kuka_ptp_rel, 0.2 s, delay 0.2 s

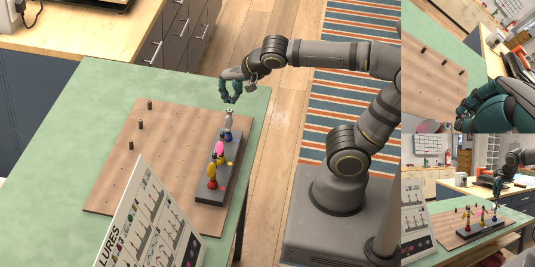R joints -8 -31 -13 129 -25 48 31, 368 -73 170, 0 0 -100, 90 -43 0, 4, tips 12 32 104, 20 47 106, 5 49 106. Torso joints 447. Base. Camera 171 1218 1232, 15 -72 -67, -97 -23 3

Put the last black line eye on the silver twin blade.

PTP_REL {A1 0.34, A2 0.17, A3 -0.09, A4 1.28, A5 -0.33, A6 -1.45, A7 0.32}
GRIP(0.0)
